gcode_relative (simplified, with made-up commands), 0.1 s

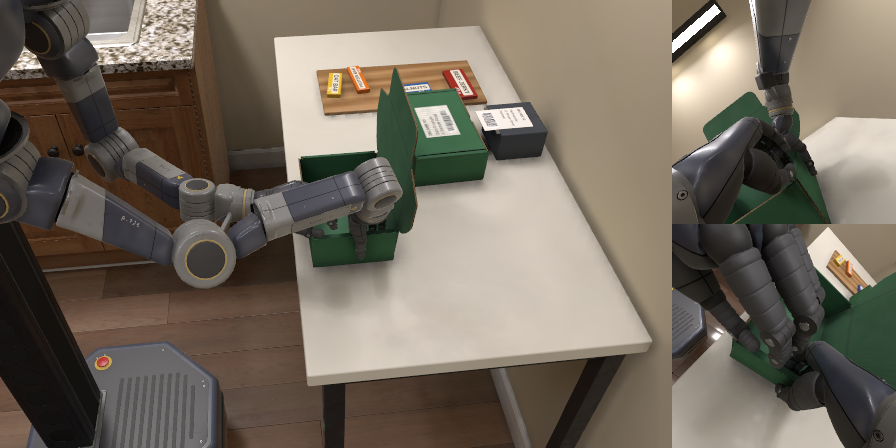R 607 -81 35, 1 -24 -97, 1 97 -24, 8, tips 15 43 123, 21 64 124, 4 66 124, -13 64 121, -27 67 109. L 537 -74 101, 74 -11 -66, -66 8 -75, 19, tips 16 -34 122, 21 -68 125, 4 -68 125, -12 -69 121, -27 -71 109. Base. Camera 456 -930 973, 9 70 -71, 99 -12 0

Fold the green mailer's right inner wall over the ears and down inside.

T1 G91 G1 X0.1 Y1.3 Z0.4 A0.6 B0.2 C0.2 S9.7
T1 M100 (thumb) 0.0 -2.3 0.1
T1 M100 (index) 0.0 2.0 0.0
T1 M100 (middle) 0.0 1.9 0.7
T1 M100 (ring) 0.0 1.9 0.0
T1 M100 (little) 0.2 2.3 0.0
T2 G91 G1 X0.9 Y2.6 Z14.6 A0.0 B0.0 C0.0 S76.8
T2 M100 (thumb) 0.0 2.2 -1.0
